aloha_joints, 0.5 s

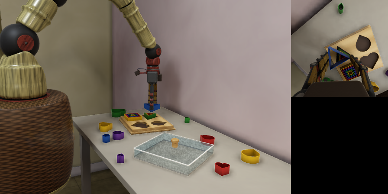R joints -11 35 28 78 0 39 46, 668 123 89, 0 0 -100, -58 -82 0, 74. Torso joints 332. Base. Camera -90 -1054 446, 51 83 -22, 86 -52 2
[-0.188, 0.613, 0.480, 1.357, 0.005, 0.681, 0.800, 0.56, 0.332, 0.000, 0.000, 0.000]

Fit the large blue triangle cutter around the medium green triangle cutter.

[-0.177, 0.571, 0.512, 1.418, 0.004, 0.637, 0.898, 0.55, 0.332, 0.000, 0.000, 0.000]
